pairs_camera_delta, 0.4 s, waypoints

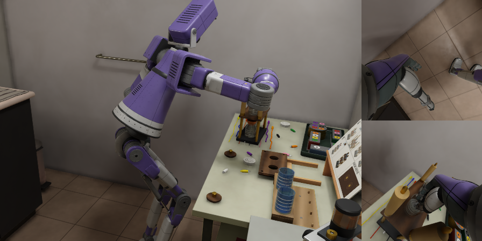R 396 -89 1767, -4 90 43, 19 -42 89, 6, tips 15 35 124, 25 58 127, 7 54 125, -10 43 55. L -248 239 2162, -28 82 -50, -4 -53 -85, 96, tips 15 12 123, 21 -106 124, 4 -106 125, -13 -107 122. Base. Camera 1512, 5 -93 -37

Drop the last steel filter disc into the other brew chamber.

R: position x=+2 y=-29 z=-12 grip=+16 thumb thumb_x=+0 thumb_y=-9 thumb_z=+0 index index_x=-1 index_y=+9 index_z=-1 middle middle_x=+0 middle_y=+12 middle_z=+0 ring ring_x=+0 ring_y=-1 ring_z=+5 | L: position x=+1 y=+0 z=+1 rotation rx=-0.2 ry=+0.4 rz=-0.4 | base forward=+0 left=+0 turn_left=+0.0
